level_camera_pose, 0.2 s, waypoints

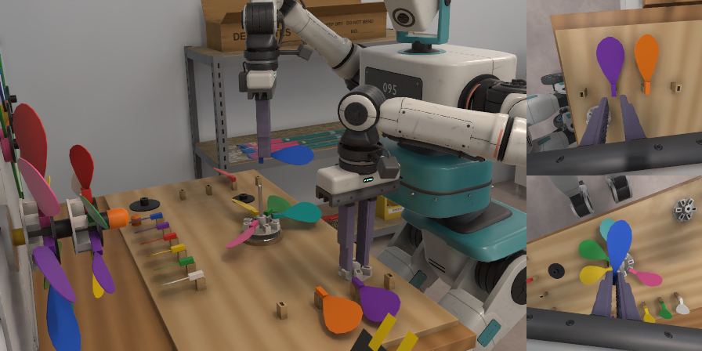R -12 338 1140, -1 100 0, -8 0 -100, 8. L 132 453 870, -3 100 6, -89 0 -47, 22. Base. Camera 533, -1 33 95, 100 4 0
R497585535499600500492500400008 L533613468497600506411500453022 B500500500

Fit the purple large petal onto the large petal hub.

R502598527500600500466500406008 L534615464497600506408500460022
